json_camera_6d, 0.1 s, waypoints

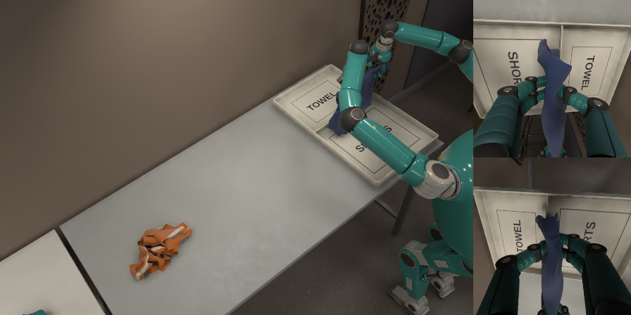R 588 -364 1969, 1 56 83, 70 59 -41, 5, tips 0 -12 143, 12 12 145, -12 10 144. L 457 -269 1907, 1 56 83, -58 -67 47, 5, tips 0 11 142, 12 -11 144, -12 -10 144. Base. Camera 2367, -7 -63 -77
{"right": {"position": [0.588, -0.364, 1.969], "rotation": [0.716, -0.581, 0.386, 0.698, 0.587, -0.410], "gripper": 0.005, "thumb": [0.000, -0.012, 0.143], "index": [0.012, 0.012, 0.145], "middle": [-0.012, 0.010, 0.144]}, "left": {"position": [0.457, -0.269, 1.907], "rotation": [-0.814, 0.485, -0.319, -0.580, -0.669, 0.465], "gripper": 0.005, "thumb": [0.000, 0.011, 0.142], "index": [0.012, -0.011, 0.144], "middle": [-0.012, -0.010, 0.144]}, "base": [0.000, 0.000, 0.000]}

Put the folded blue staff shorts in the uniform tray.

{"right": {"position": [0.593, -0.354, 1.975], "rotation": [0.716, -0.581, 0.386, 0.698, 0.589, -0.408], "gripper": 0.000, "thumb": [0.000, 0.009, 0.132], "index": [0.012, -0.005, 0.138], "middle": [-0.012, -0.004, 0.137]}, "left": {"position": [0.461, -0.258, 1.913], "rotation": [-0.817, 0.482, -0.315, -0.576, -0.673, 0.464], "gripper": 0.000, "thumb": [0.000, -0.007, 0.132], "index": [0.012, 0.004, 0.138], "middle": [-0.012, 0.005, 0.137]}, "base": [0.000, 0.000, 0.000]}
